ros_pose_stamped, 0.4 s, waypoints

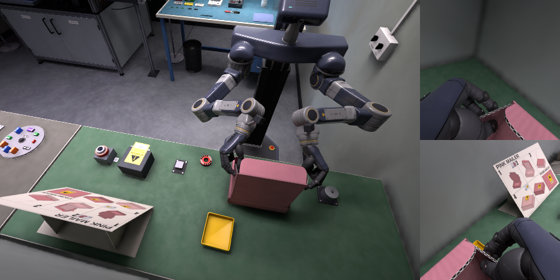R 661 -152 1071, 68 35 -64, 46 -89 0, 0, tips 16 41 123, 22 54 126, 6 52 125, -10 41 57, -21 40 52. L 660 88 1071, 69 -33 -65, -44 -90 0, 0, tips 13 -43 123, 26 -55 126, 1 -54 124, -10 -41 57, -22 -41 51. Base. Camera 991 -182 1699, -58 -11 -81, -20 98 1
right_pose: {position: {x: 0.6613, y: -0.1517, z: 1.0713}, orientation: {x: -0.881, y: -0.213, z: -0.412, w: 0.098}}
right_gripper: {position: 0.0000}
right_thumb: {thumb_x: 0.0160, thumb_y: 0.0406, thumb_z: 0.1231}
right_index: {index_x: 0.0218, index_y: 0.0544, index_z: 0.1255}
right_middle: {middle_x: 0.0056, middle_y: 0.0523, middle_z: 0.1247}
right_ring: {ring_x: -0.0096, ring_y: 0.0413, ring_z: 0.0565}
right_little: {little_x: -0.0214, little_y: 0.0405, little_z: 0.0518}
left_pose: {position: {x: 0.6600, y: 0.0879, z: 1.0712}, orientation: {x: 0.884, y: -0.204, z: 0.410, w: 0.093}}
left_gripper: {position: 0.0000}
left_thumb: {thumb_x: 0.0131, thumb_y: -0.0427, thumb_z: 0.1230}
left_index: {index_x: 0.0260, index_y: -0.0548, index_z: 0.1255}
left_middle: {middle_x: 0.0005, middle_y: -0.0545, middle_z: 0.1244}
left_ring: {ring_x: -0.0102, ring_y: -0.0411, ring_z: 0.0570}
left_little: {little_x: -0.0216, little_y: -0.0411, little_z: 0.0514}
base: {forward: 0.0000, left: 0.0000, turn_left: 0.000}

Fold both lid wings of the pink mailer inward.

right_pose: {position: {x: 0.6648, y: -0.1345, z: 1.0715}, orientation: {x: -0.881, y: -0.214, z: -0.410, w: 0.102}}
right_gripper: {position: 0.0003}
right_thumb: {thumb_x: 0.0193, thumb_y: 0.0678, thumb_z: 0.1093}
right_index: {index_x: 0.0196, index_y: 0.0369, index_z: 0.1176}
right_middle: {middle_x: 0.0049, middle_y: 0.0380, middle_z: 0.1165}
right_ring: {ring_x: -0.0097, ring_y: 0.0412, ring_z: 0.0568}
right_little: {little_x: -0.0214, little_y: 0.0414, little_z: 0.0508}
left_pose: {position: {x: 0.6634, y: 0.0690, z: 1.0709}, orientation: {x: 0.883, y: -0.212, z: 0.408, w: 0.100}}
left_thumb: {thumb_x: 0.0190, thumb_y: -0.0692, thumb_z: 0.1098}
left_index: {index_x: 0.0195, index_y: -0.0352, index_z: 0.1159}
left_middle: {middle_x: 0.0054, middle_y: -0.0391, middle_z: 0.1155}
left_ring: {ring_x: -0.0101, ring_y: -0.0420, ring_z: 0.0561}
left_little: {little_x: -0.0212, little_y: -0.0410, little_z: 0.0511}
base: {forward: 0.0001, left: 0.0005, turn_left: 0.000}
